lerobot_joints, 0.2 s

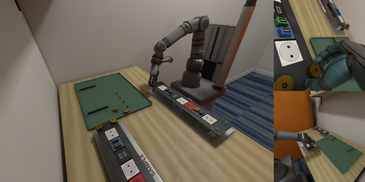R joints -36 -9 -42 122 27 37 -56, 438 21 65, 0 0 -100, 86 52 0, 38, tips 12 14 105, 18 65 105, 3 65 106. Torso joints 411. Base. Camera 854 552 453, -40 -73 -55, -86 50 -3
{"j1.pos": -35.6, "j2.pos": -9.3, "j3.pos": -41.5, "j4.pos": 122.5, "j5.pos": 26.8, "j6.pos": 37.5, "j7.pos": -55.8, "grip.pos": 47, "thumb_x.pos": 12.3, "thumb_y.pos": 13.9, "thumb_z.pos": 104.5, "index_x.pos": 17.7, "index_y.pos": 64.9, "index_z.pos": 105.1, "middle_x.pos": 2.8, "middle_y.pos": 64.5, "middle_z.pos": 105.8, "t1.pos": 410.8, "forward.pos": 0.0, "left.pos": 0.0, "turn_left.pos": 0.0}

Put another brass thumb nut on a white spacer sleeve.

{"j1.pos": -34.7, "j2.pos": -10.6, "j3.pos": -40.1, "j4.pos": 120.4, "j5.pos": 24.0, "j6.pos": 39.9, "j7.pos": -52.5, "grip.pos": 47, "thumb_x.pos": 12.0, "thumb_y.pos": 13.7, "thumb_z.pos": 104.4, "index_x.pos": 17.6, "index_y.pos": 65.4, "index_z.pos": 105.2, "middle_x.pos": 2.9, "middle_y.pos": 64.6, "middle_z.pos": 105.7, "t1.pos": 410.8, "forward.pos": 0.0, "left.pos": 0.0, "turn_left.pos": 0.0}
